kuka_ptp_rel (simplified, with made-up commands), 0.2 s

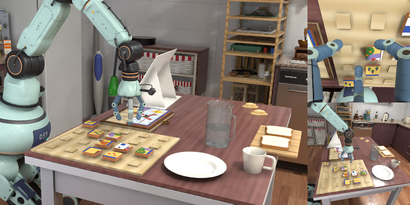R joints 13 20 102 5 47 113, 452 -104 87, 0 2 -100, -62 -78 -1, 66, tips 0 -42 147, 35 21 147, -35 21 146. Torso joints 176. Base. Camera 852 -1445 527, -22 94 -26, 97 23 4

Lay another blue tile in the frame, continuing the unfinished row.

PTP_REL {A1 5.52, A2 4.02, A3 -5.63, A4 0.63, A5 2.43, A6 -5.35}
GRIP(66.2)
